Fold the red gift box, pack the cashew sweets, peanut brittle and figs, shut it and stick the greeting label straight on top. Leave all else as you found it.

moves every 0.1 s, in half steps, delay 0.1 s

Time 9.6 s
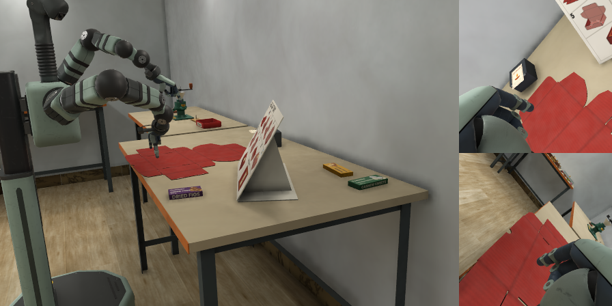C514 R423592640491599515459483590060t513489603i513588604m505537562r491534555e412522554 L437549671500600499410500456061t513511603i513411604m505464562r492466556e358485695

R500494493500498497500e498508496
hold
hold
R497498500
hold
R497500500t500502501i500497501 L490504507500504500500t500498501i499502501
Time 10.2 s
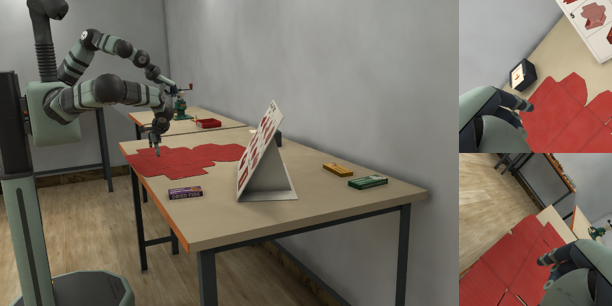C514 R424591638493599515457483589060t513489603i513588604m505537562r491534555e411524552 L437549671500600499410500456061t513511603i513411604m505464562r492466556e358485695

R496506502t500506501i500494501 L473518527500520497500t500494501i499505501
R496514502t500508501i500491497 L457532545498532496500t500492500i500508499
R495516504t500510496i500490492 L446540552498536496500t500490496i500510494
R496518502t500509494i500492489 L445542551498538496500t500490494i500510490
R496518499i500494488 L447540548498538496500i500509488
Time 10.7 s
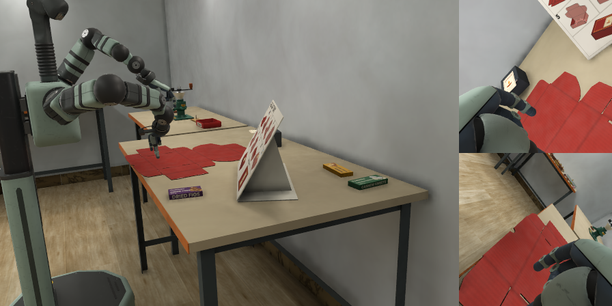C514 R424594638493599515457483589044t512499603i513574601m505537562r491534555e411525552 L428557680502600498402502478045t512501603i513423601m505464562r492466556e351483718

R497516498t501501495i501493493 L447540548498538496500i501509492
R497516500i501491496 L447542548498538496500i501510496
R498516503t499496491i500496499 L446544550498536496500t499505490i500504499
R496516502t499500489i500496500 L446544550498536496500t499501488i500504500e453554594
R497518500t499505491i500497500 L444544548498538496500t499495491e445564591
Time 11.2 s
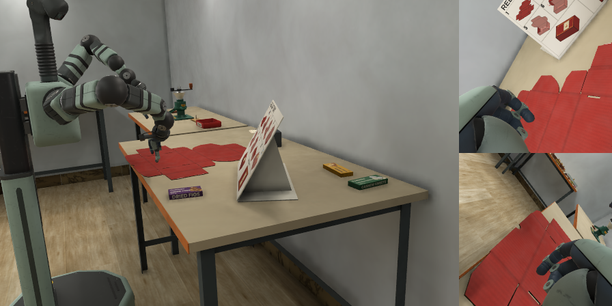C514 R423598638493599515457483589032t514506600i514564591m505537562r491534555e412526553 L415567692505600496401506510032t513494600i514436592m505464562r492466556e341490739

R497518500t500508494 L446546547501538496500t500492494i500502500e439568582
R497516500t500508497i500499500 L447546545501538496500t501492498e436568570
R497516500t500503500i501494498m500500499r500500499 L447548545498538496500t500497500i501506498m500500499r500500499
R497516500t500501499i500500499m500500501r500499500 L447548545498538496500t500499500i500501500m499500500r500501500
R497516500t501503499i500501500 L447552545498538496500t500498499r500501500
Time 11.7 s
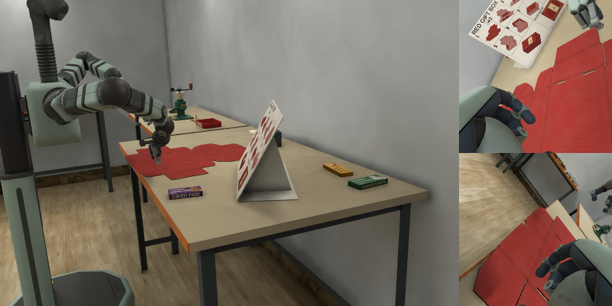C514 R423603638493599515457483589022t513514591i514561591m505537562r491534555e414527554 L401580705508599492411511544022t513486591i514439591m505464562r492466555e324508760

R497516500t500505498i500497499m500500499r500500499 L447554545500538497500t500494498i500503499m500500499r500500499
R497518500t500499500i500501501m500500499r500500499 L451554543501538496500t501499499i500499500m501500500r500499500
R498518499t500501500m501500500r500501500 L450558540499538494500t501500500
R498516499m500500501r500500501 L453562537498538496500t500501501m500500501r500500501
R497516500 L459566532500538497500
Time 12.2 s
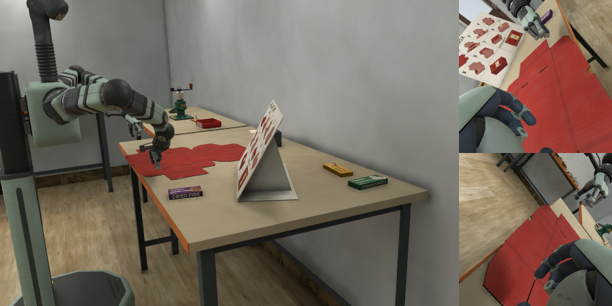C514 R423608639493599515457483589020t513516590i514560591m505537562r491534555e415529556 L388595717508599487432515572019t514483590i514440591m506464562r492466555e309523767

R497518500502498501500 L465574524501538496500
R500516500 L475568514501532496500
R498508499500500500500 L487538508500518497500
L494510501
hold
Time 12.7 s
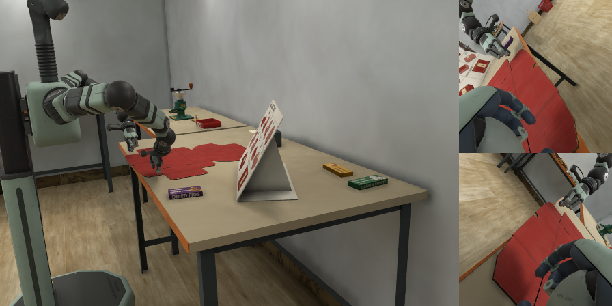C514 R423612639492598516456482588019t513518590i514561592m505537562r491534555e417530557 L380612723508598484457518588019t513483591i514439591m505464562r492466556e312528768

R498498499
hold
hold
L500498500
hold
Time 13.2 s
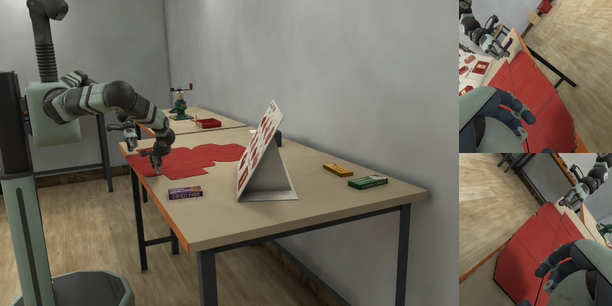C514 R423612639492598516457483588019t513518590i514561592m505537562r491534555e417530557 L380612722508598484457518588019t513483591i514439591m505464562r492466556e312528768

hold
R495512506 L503512502
R493524512 L505524506
R494524511 L504524505
R496518505 L500518500500502500500
hold
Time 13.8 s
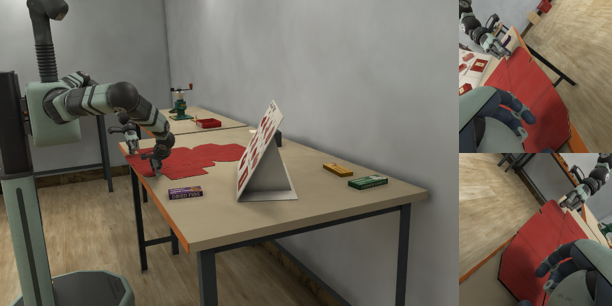C514 R422617641492598515457483588019t513518590i514561592m505537562r491534555e419532561 L381616723508598484457518588019t513483591i514439591m505464562r492466556e316530768

L497502498
Rt501499501 Lt501500500
hold
R497502500 L500502497
R494502505t501498501 L502500491
R492502511 L503500485
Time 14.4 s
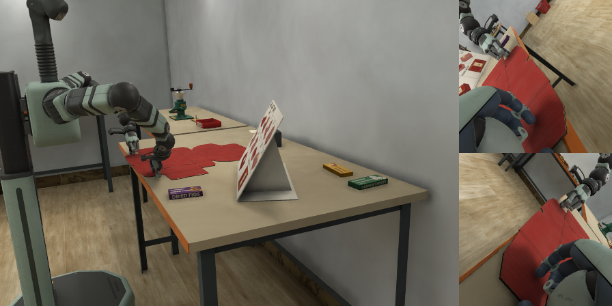C514 R422617641493599515457483588019t513517590i514561592m505537562r491534555e419532561 L381617723508599485458517589019t514483590i514439591m505464563r492466556e317529768

R488504516t501499501 L507500480
R487504518502500501500t501501501 L507500478
R485498517t500504500 L507496478t500495499
R485492517t500506500 L507490478t500493498
R487484518t500509498 L507482478t499490496
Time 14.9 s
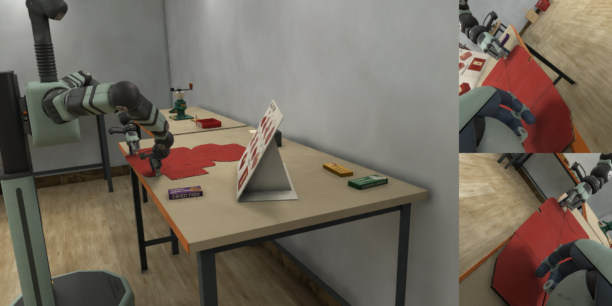C514 R421616643493599515457484589027t514510593i514561592m505537562r491534555e420531562 L382616722507599486457516589026t515490593i514439591m505464562r492466556e318529768

R487474518t500512497 L505470476t499487495e497496500
R485462521t500515495 L507460473t499485494e494492501
R481458526t500519493 L511458468t498484493
R479460532t500522492 L513462462t498482492
R476466539t499522492 L515466456
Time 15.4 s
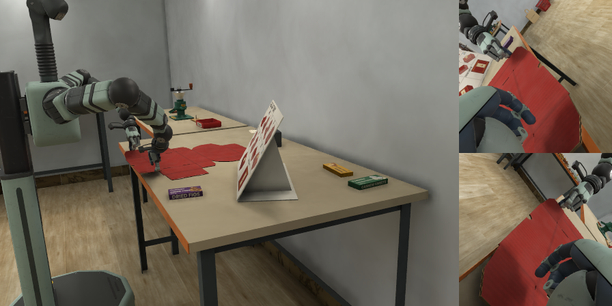C514 R420608646494599514458485589034t515503594i514561592m505537562r491534555e419527562 L384607719507599486456515589029t516493593i514439591m505464562r492466556e316525767

R471474546t499522491 L520476450t497482492
R470484550 L521490448
R506504502499500502500t498515494i499504500 L500512517499500502500
R517520483
Rt500499501 Lt501503503
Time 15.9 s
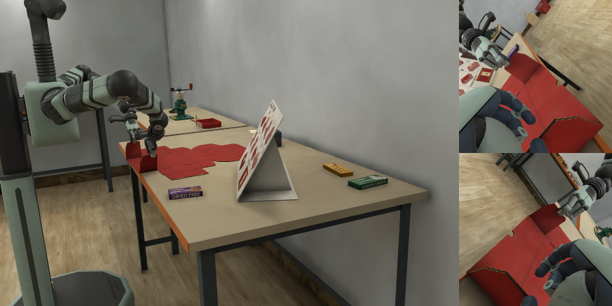C514 R419601650495599513457486589014t514523586i514562592m505537562r491534555e419523564 L386601714507599487457515589010t513474584i514439591m505464563r492466556e318523766

Rt500493504 Lt500504504
Rt500492504i500501500 L495496494501500498500t500507504
Rt500492503 Lt500506503
hold
hold
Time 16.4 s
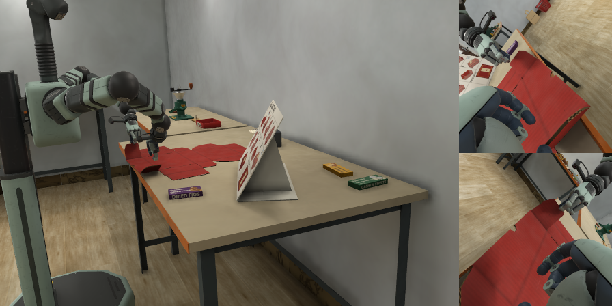C514 R419602650494599513457485589023t513515590i513566592m505537562r491534555e419524563 L385602716508599486457515589017t513481589i514439591m505464563r492466556e316523767

hold
Lt500501500
hold
R505500479503498500500t500502500i500496500 L489498504500498500500
R518502449506496502500t500504500 L473500513498496499500
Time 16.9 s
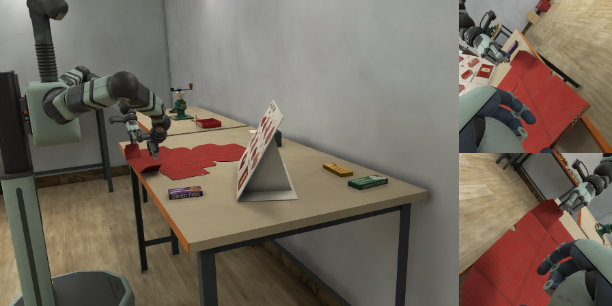C514 R419602649494599514457485589026t513513590i513566592m505537562r491534555e419524563 L385602716508599486457516589019t513483590i514439591m505464563r492466556e317523767

R517520443t500501501i500499500 L470518513
R507550468502498501500t500503500i500496499m500500499r500500499 L482548507498498499500
R498554499t500498500i500499500m501500500r501500500 L499556494
R491532523t500501500m500499500r500500501 L513534480499500502500
R485502531t501503499i501496499m500500499r500500499 L516502472
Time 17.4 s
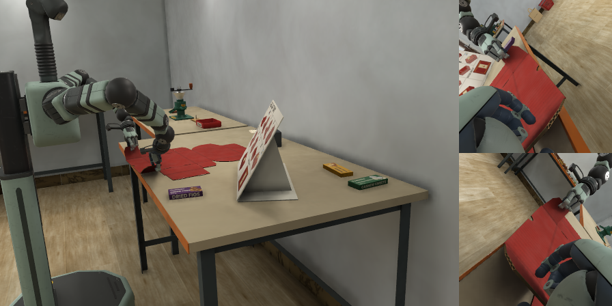C514 R422611642492598516456482588021t513516590i514561591m505537562r492534555e418528559 L382611717508599485455517588019t513483590i514439591m505464563r492466556e314527768

R483476527t501500500i500501500m499500500r499500500 L510476470
R481464526t501500500i500501500 L511464468
R480464530m500500501r500500501 L513462465
R480470537t500501500 L517470463
R479478542 L521478458
